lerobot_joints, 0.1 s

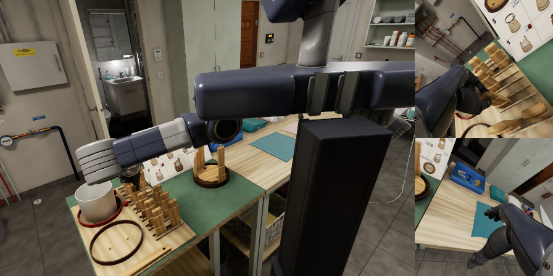R joints 54 66 -65 109 57 -86 23, 500 -199 1232, 0 0 -100, 95 30 0, 96, tips 15 -12 123, 21 106 124, 4 106 125, -13 107 122, -28 104 102. L joints 107 80 -121 94 42 -31 54, 346 549 1019, 0 0 -100, -83 -56 0, 1, tips 15 -34 124, 17 -56 126, 7 -44 67, -10 -40 60, -21 -40 54. Torso joints 793. Base. Camera -482 280 1645, 89 -6 -45, -9 -100 -4
{"right_j1.pos": 54.2, "right_j2.pos": 66.3, "right_j3.pos": -64.5, "right_j4.pos": 108.7, "right_j5.pos": 56.8, "right_j6.pos": -86.4, "right_j7.pos": 23.0, "right_grip.pos": 100, "right_thumb_x.pos": 15.0, "right_thumb_y.pos": -12.0, "right_thumb_z.pos": 123.1, "right_index_x.pos": 21.1, "right_index_y.pos": 105.7, "right_index_z.pos": 124.2, "right_middle_x.pos": 4.0, "right_middle_y.pos": 106.3, "right_middle_z.pos": 125.3, "right_ring_x.pos": -12.5, "right_ring_y.pos": 106.7, "right_ring_z.pos": 121.6, "right_little_x.pos": -28.1, "right_little_y.pos": 104.4, "right_little_z.pos": 102.2, "left_j1.pos": 106.5, "left_j2.pos": 80.3, "left_j3.pos": -121.5, "left_j4.pos": 94.3, "left_j5.pos": 42.3, "left_j6.pos": -30.7, "left_j7.pos": 53.6, "left_grip.pos": 1, "left_thumb_x.pos": 15.0, "left_thumb_y.pos": -33.9, "left_thumb_z.pos": 124.4, "left_index_x.pos": 16.6, "left_index_y.pos": -56.2, "left_index_z.pos": 125.9, "left_middle_x.pos": 6.6, "left_middle_y.pos": -43.7, "left_middle_z.pos": 67.2, "left_ring_x.pos": -10.0, "left_ring_y.pos": -40.2, "left_ring_z.pos": 59.8, "left_little_x.pos": -20.7, "left_little_y.pos": -39.8, "left_little_z.pos": 54.0, "t1.pos": 792.6, "forward.pos": 0.0, "left.pos": 0.0, "turn_left.pos": 0.0}

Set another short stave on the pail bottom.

{"right_j1.pos": 54.3, "right_j2.pos": 66.3, "right_j3.pos": -64.5, "right_j4.pos": 108.7, "right_j5.pos": 56.8, "right_j6.pos": -86.4, "right_j7.pos": 23.0, "right_grip.pos": 100, "right_thumb_x.pos": 14.9, "right_thumb_y.pos": -12.0, "right_thumb_z.pos": 123.1, "right_index_x.pos": 21.1, "right_index_y.pos": 105.6, "right_index_z.pos": 124.3, "right_middle_x.pos": 3.9, "right_middle_y.pos": 106.3, "right_middle_z.pos": 125.3, "right_ring_x.pos": -12.6, "right_ring_y.pos": 106.7, "right_ring_z.pos": 121.6, "right_little_x.pos": -28.2, "right_little_y.pos": 104.3, "right_little_z.pos": 102.2, "left_j1.pos": 106.7, "left_j2.pos": 83.3, "left_j3.pos": -120.2, "left_j4.pos": 97.3, "left_j5.pos": 44.9, "left_j6.pos": -32.3, "left_j7.pos": 53.3, "left_grip.pos": 0, "left_thumb_x.pos": 16.0, "left_thumb_y.pos": -42.9, "left_thumb_z.pos": 122.2, "left_index_x.pos": 17.9, "left_index_y.pos": -47.4, "left_index_z.pos": 122.9, "left_middle_x.pos": 6.6, "left_middle_y.pos": -43.7, "left_middle_z.pos": 64.2, "left_ring_x.pos": -10.0, "left_ring_y.pos": -41.2, "left_ring_z.pos": 56.8, "left_little_x.pos": -20.5, "left_little_y.pos": -39.7, "left_little_z.pos": 52.9, "t1.pos": 792.6, "forward.pos": 0.0, "left.pos": 0.0, "turn_left.pos": 0.0}
